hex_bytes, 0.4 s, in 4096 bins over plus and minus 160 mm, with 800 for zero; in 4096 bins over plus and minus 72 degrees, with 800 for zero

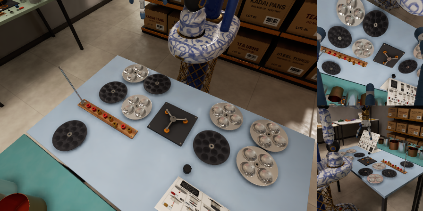R -59 310 718, 0 100 0, 80 0 -61, 142, tips 0 -82 147, 71 41 147, -71 41 147. Base. Camera 1515, -2 82 58, 100 3 0

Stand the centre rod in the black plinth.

800800800800800800000800800800800800800800800800BC480C854
